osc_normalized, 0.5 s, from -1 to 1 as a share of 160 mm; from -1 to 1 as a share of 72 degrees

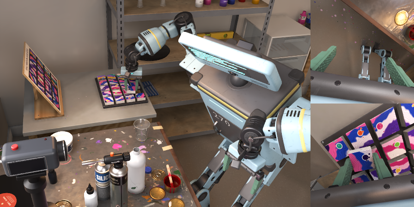R 181 -626 61, 0 -1 -100, 81 -58 1, 45. L 324 218 212, 0 -2 -100, 0 -100 2, 110. Base. Camera 1027 601 1026, -52 -63 -58, -79 61 5

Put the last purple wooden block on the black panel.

[-0.250, -0.014, -0.021, 0.001, 0.001, 0.178, 0.40, 0.000, 0.000, 0.000, 0.000, 0.000, 0.000, -1.00, 0.000, 0.000, 0.000]
